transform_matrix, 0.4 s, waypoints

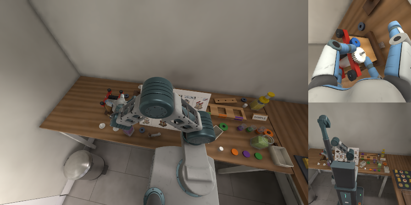R 405 479 125, 65 39 -66, -72 2 -69, 32, tips 0 -24 155, 97 0 155, 0 27 157, -97 0 156. Base. Head 10 55. Camera 11 176 763, 56 10 -82, 17 -98 0
matrix: 0.257 -0.719 0.645 0.405 -0.921 0.020 0.389 0.479 -0.293 -0.694 -0.657 0.125; gripper: 0.032; thumb: 0.000 -0.024 0.155; index: 0.097 0.000 0.155; middle: 0.000 0.027 0.157; ring: -0.097 0.000 0.156
base: 0.000 0.000 0.000
head: 0.175 0.961

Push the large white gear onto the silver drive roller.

matrix: 0.254 -0.721 0.645 0.405 -0.921 0.023 0.388 0.473 -0.294 -0.693 -0.658 0.126; gripper: 0.017; thumb: 0.000 0.005 0.138; index: 0.098 0.000 0.155; middle: 0.000 -0.021 0.120; ring: -0.098 0.000 0.156
